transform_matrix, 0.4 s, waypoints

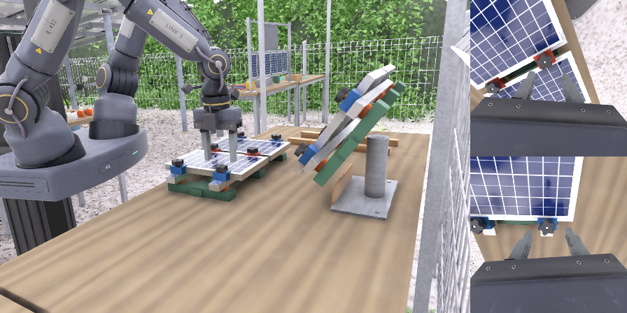R 494 -61 115, 1 0 -100, 99 -15 1, 59. L 411 170 125, 1 0 -100, -67 74 -1, 48. Base. Camera 753 -857 362, -26 92 -29, 97 25 -5
right matrix: 0.150 0.989 0.007 0.494 0.989 -0.150 0.001 -0.061 0.002 0.007 -1.000 0.115; gripper: 0.059
left matrix: -0.744 -0.669 0.010 0.411 -0.669 0.744 -0.001 0.170 -0.006 -0.008 -1.000 0.125; gripper: 0.048
base: 0.000 0.000 0.000

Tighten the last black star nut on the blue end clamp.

right matrix: -0.470 0.883 0.004 0.501 0.883 0.470 0.005 -0.069 0.002 0.006 -1.000 0.138; gripper: 0.110
left matrix: -0.744 -0.668 0.010 0.433 -0.668 0.744 -0.004 0.229 -0.005 -0.010 -1.000 0.179; gripper: 0.110
